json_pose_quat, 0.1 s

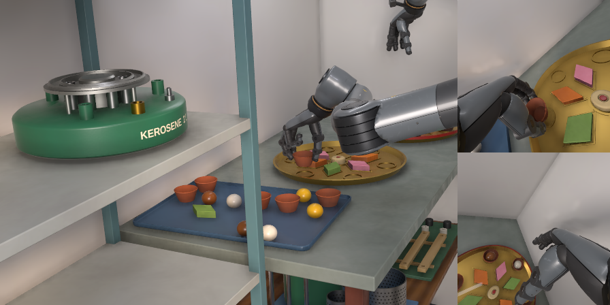R 657 -489 248, -1 1 -100, 77 -64 -2, 96, tips 17 -13 122, 29 106 123, 6 107 125, -18 107 121. L 650 85 61, 0 0 -100, -100 -8 0, 48, tips 17 -14 123, 26 -79 124, 6 -78 124, -13 -41 61. Base. Camera -270 1459 568, 62 -73 -29, -77 -63 -7
{"right": {"position": [0.657, -0.489, 0.248], "rotation": [0.007, -0.906, -0.423, 0.004], "gripper": 0.096, "thumb": [0.017, -0.013, 0.122], "index": [0.029, 0.106, 0.123], "middle": [0.006, 0.107, 0.125], "ring": [-0.018, 0.107, 0.121]}, "left": {"position": [0.650, 0.085, 0.061], "rotation": [0.001, -0.734, 0.680, -0.001], "gripper": 0.048, "thumb": [0.017, -0.014, 0.123], "index": [0.026, -0.079, 0.124], "middle": [0.006, -0.078, 0.124], "ring": [-0.013, -0.041, 0.061]}, "base": [0.000, 0.000, 0.000]}

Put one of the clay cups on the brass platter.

{"left": {"position": [0.649, 0.084, 0.044], "rotation": [0.000, -0.734, 0.680, -0.001], "gripper": 0.033, "thumb": [0.017, -0.019, 0.124], "index": [0.027, -0.076, 0.124], "middle": [0.006, -0.074, 0.124]}}
